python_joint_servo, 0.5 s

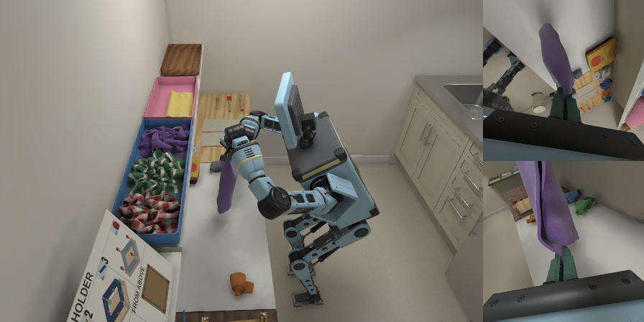R joints 108 47 -64 129 76 -52 17, 471 -34 219, 34 77 -54, 91 -41 -1, 3. L joints 150 33 -76 90 122 -89 113, 489 72 394, 7 -48 -87, 70 -60 39, 3. Torso joints 314. Base. Camera 524 1316 1348, -5 -78 -62, -100 5 2
right.servo_j([1.884, 0.824, -1.120, 2.260, 1.330, -0.906, 0.305])
right.gripper.move(0.003)
left.servo_j([2.609, 0.568, -1.326, 1.568, 2.135, -1.546, 1.976])
left.gripper.move(0.003)
torso.move(0.314)
base.move(0.000, 0.000, 0.000)

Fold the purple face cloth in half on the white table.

right.servo_j([2.012, 0.824, -1.115, 2.188, 1.504, -1.088, 0.127])
right.gripper.move(0.005)
left.servo_j([2.585, 0.620, -1.351, 1.572, 2.213, -1.485, 2.177])
left.gripper.move(0.005)
